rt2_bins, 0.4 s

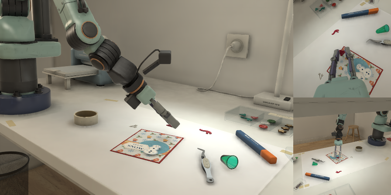R 451 123 47, 34 63 -70, 88 -48 0, 18. Camera 805 -359 250, -64 73 -25, 74 67 4

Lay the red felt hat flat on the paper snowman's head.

0 134 97 116 128 128 139 211
